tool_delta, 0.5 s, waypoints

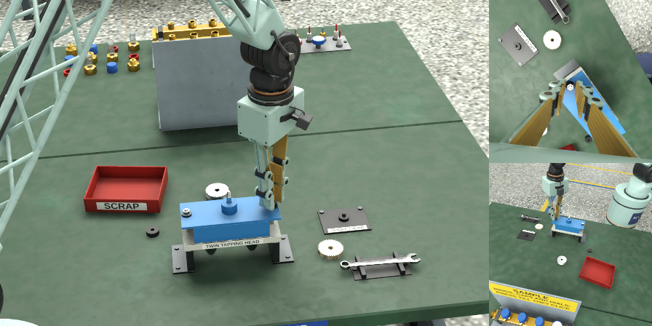R 29 981 1310, 0 100 0, -61 0 -79, 23. Base. Camera 1137, -2 57 82, 100 3 0

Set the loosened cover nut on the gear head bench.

R500500500500500586500 B500500500
